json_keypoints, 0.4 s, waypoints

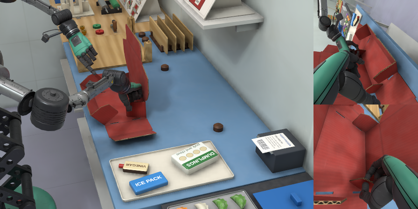R 565 -101 39, 23 -9 -97, 43 90 2, 0, tips 18 37 106, 20 51 106, 6 45 63, -10 43 56, -22 42 51. L 456 124 123, 49 1 -87, 0 100 1, 65, tips 15 8 124, 15 -101 125, 6 -44 74, -10 -40 66, -22 -39 59. Base. Camera 236 -1527 975, 24 81 -53, 96 -29 -1
{"right": {"points": [537.2, -90.5, 155.1, 560.5, -109.9, 38.6, 569.2, -91.9, 39.1], "thumb": [17.6, 36.6, 105.9], "index": [19.6, 50.7, 106.5], "middle": [6.3, 44.9, 62.7], "ring": [-10.0, 42.7, 55.9], "little": [-21.8, 41.9, 50.7]}, "left": {"points": [397.8, 123.2, 227.9, 456.4, 166.6, 123.5, 456.2, 81.5, 122.7], "thumb": [15.2, 7.8, 124.2], "index": [14.7, -101.2, 125.1], "middle": [5.9, -43.5, 74.0], "ring": [-9.8, -39.9, 66.3], "little": [-21.5, -39.2, 59.5]}, "base": [0.0, 0.0, 0.000]}

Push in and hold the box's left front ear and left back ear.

{"right": {"points": [537.1, -90.5, 149.9, 559.6, -110.5, 33.3, 568.4, -92.4, 33.6], "thumb": [19.8, 52.0, 96.9], "index": [22.4, 37.5, 97.1], "middle": [6.2, 44.8, 63.7], "ring": [-10.1, 42.9, 55.8], "little": [-21.4, 41.9, 50.6]}, "left": {"points": [362.4, 156.5, 221.7, 426.2, 199.4, 120.2, 425.0, 114.8, 119.0], "thumb": [15.4, 7.8, 124.2], "index": [14.6, -101.2, 125.3], "middle": [5.9, -43.5, 73.2], "ring": [-9.9, -40.0, 65.6], "little": [-21.2, -39.2, 59.0]}, "base": [0.1, 0.0, 0.000]}
